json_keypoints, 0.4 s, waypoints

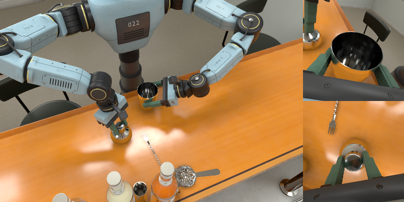R 428 -177 1064, 21 14 -97, 55 -83 0, 38. L 337 -35 1071, -39 -84 -37, -91 42 0, 80. Camera 863 -238 1841, -53 22 -82, 38 93 1
{"right": {"points": [402.5, -193.8, 1179.7, 412.0, -152.6, 1063.7, 444.0, -201.0, 1063.6]}, "left": {"points": [384.1, 65.8, 1115.6, 291.8, -14.1, 1070.9, 382.6, -56.4, 1071.3]}}

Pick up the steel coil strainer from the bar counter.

{"right": {"points": [402.5, -193.7, 1177.9, 405.5, -142.6, 1061.9, 450.6, -210.7, 1061.9]}, "left": {"points": [384.3, 65.8, 1115.6, 278.4, -7.9, 1070.9, 396.3, -62.7, 1071.2]}}
